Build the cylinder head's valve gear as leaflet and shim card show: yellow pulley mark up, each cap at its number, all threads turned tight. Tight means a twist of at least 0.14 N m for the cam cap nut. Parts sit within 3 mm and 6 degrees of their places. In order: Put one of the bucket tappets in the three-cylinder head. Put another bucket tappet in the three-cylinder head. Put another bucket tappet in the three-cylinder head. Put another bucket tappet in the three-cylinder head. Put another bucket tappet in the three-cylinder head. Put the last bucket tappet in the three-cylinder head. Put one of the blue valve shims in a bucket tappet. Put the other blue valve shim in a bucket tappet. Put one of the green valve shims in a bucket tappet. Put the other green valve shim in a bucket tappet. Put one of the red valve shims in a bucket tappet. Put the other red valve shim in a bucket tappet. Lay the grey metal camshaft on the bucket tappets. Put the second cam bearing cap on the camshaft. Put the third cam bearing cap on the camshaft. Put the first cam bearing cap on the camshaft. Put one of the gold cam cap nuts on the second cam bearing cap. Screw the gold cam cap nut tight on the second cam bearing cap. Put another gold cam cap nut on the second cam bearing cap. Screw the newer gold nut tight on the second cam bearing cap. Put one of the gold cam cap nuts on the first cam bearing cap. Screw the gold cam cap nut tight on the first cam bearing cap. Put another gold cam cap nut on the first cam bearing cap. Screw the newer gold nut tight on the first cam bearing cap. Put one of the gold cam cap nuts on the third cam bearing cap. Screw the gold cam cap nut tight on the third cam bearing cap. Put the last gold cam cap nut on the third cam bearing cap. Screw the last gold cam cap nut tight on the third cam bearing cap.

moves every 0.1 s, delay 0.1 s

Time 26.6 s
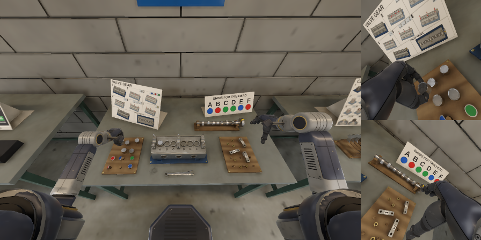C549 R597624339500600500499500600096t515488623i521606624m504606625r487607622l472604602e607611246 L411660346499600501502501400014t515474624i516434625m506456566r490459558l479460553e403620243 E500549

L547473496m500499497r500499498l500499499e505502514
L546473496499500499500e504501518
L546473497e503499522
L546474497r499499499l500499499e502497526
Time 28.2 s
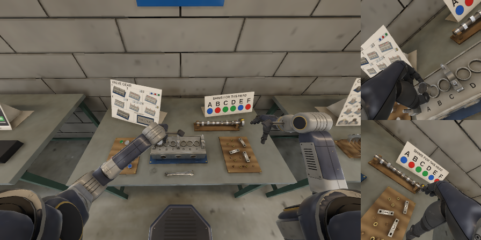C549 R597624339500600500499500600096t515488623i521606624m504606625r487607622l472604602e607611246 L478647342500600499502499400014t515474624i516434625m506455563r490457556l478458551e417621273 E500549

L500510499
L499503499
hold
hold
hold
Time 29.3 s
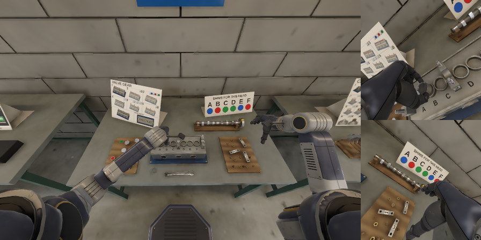C549 R597624339500600500499500600096t515488623i521606624m504606625r487607622l472604602e607611246 L479652342500600500502500400014t516474624i516434625m506455563r490457556l478458551e418623271 E500549

L499509499501500502500
L499511499
L500511498
L499508499
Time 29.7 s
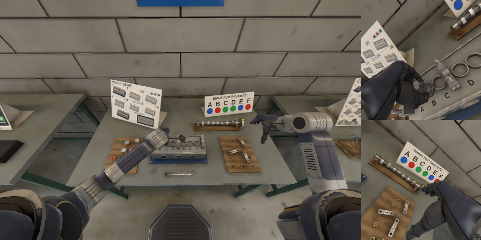C549 R597624339500600500499500600096t515488623i521606624m504606625r487607622l472604602e607611246 L479655343498600501502501400015t516474624i516434625m506455563r490457556l478458551e419624270 E500549

L499502499
hold
hold
Lt500491498i500509498
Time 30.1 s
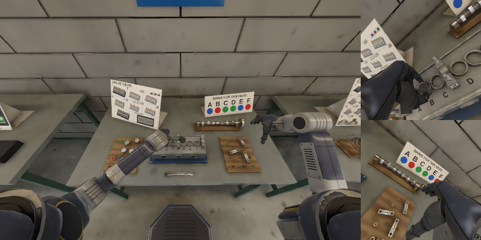C549 R597624339500600500499500600096t515488623i521606624m504606625r487607622l472604602e607611246 L479657342498600501502501400014t516474624i516434625m506455563r490457556l478458551e419624268 E500549

Lt500497500i500503500
Lt500501500i500499500
Lt500502500i501498500
Lt500503500i501497500
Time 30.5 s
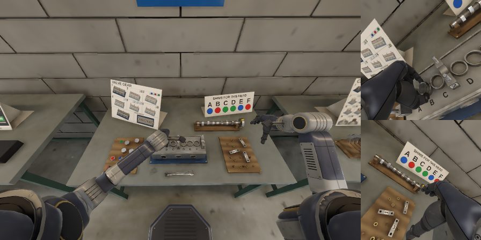C549 R597624339500600500499500600096t515488623i521606624m504606625r487607622l472604602e607611246 L479657342498600501502501400017t516475624i515432626m506455563r490457556l478458551e419624268 E500549

Lt500504500i500496500
Lt500504500i500495500m500501505r500502504l500501504
Lt499503500m500502507r500501504l500501503
Lt499502500i500497500m500502507r500502507l501502505
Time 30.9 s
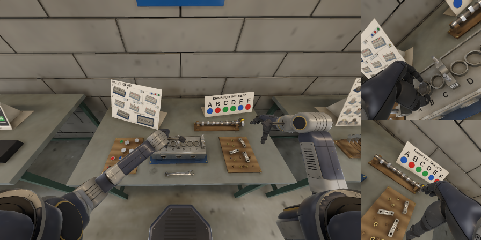C549 R597624339500600500499500600096t515488623i521606624m504606625r487607622l472604602e607611246 L479657342498600501502501400023t516479624i516427626m506456566r490459558l478459553e419624268 E500549

Lm500500506l500500503
L499498499m500499504r500500504l500499503
L499491499m500499503r500500502l500500502
L498483500r500500502
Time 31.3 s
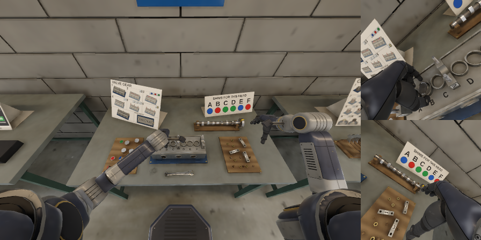C549 R597624339500600500499500600096t515488623i521606624m504606625r487607622l472604602e607611246 L479656342498600500502501400025t515481624i515425626m506457573r490459564l478459557e419624268 E500549

L492476502
L484472503r500500501l501500501e490491510
L473472506e484489506
L466474509l501500501e483490501
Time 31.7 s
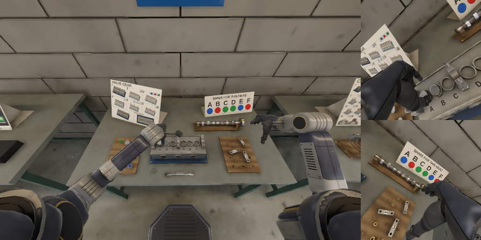C549 R597624339500600500499500600096t515488623i521606624m504606625r487607622l472604602e607611246 L474645344498600501502501400025t515481624i515425626m506457574r490460566l478460558e416622272 E500549

L468480508l500501501e485492499
L474488506
L475499507
L474509507500500499500
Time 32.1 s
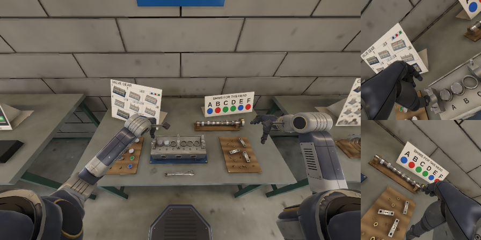C549 R597624339500600500499500600096t515488623i521606624m504606625r487607622l472604602e607611246 L461638348498600501502501400025t515481624i515425626m506457574r490460566l478461559e410618271 E500549

L468518508
L461524510e491502479
L458527511
L457527511
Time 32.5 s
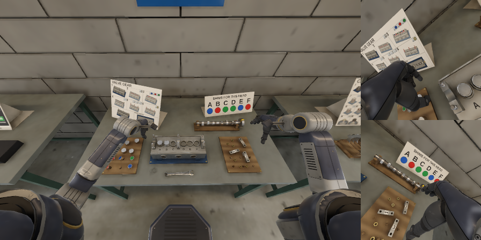C549 R597624339500600500499500600096t515488623i521606624m504606625r487607622l472604602e607611246 L446647352499600500502500400025t515481624i515425626m506457574r490460566l478461559e407620263 E500549

L459527511500500499500
L462527511
L470527508
L480527504e499500496
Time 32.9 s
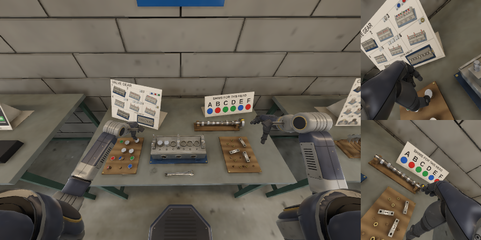C549 R597624339500600500499500600096t515488623i521606624m504606625r487607622l472604602e607611246 L429659357500600500502500400025t515481624i515425626m506457574r490460566l478461559e405620257 E500549

L490524501
L496518500
L500510499
hold
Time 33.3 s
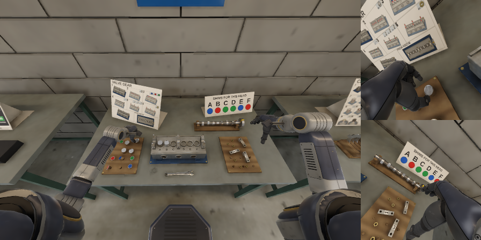C549 R597624339500600500499500600096t515488623i521606624m504606625r487607622l472604602e607611246 L425669358500600500502500400025t515481624i515425626m506457574r490460566l478461559e405621256 E500549

hold
hold
hold
L499507500
L498514500
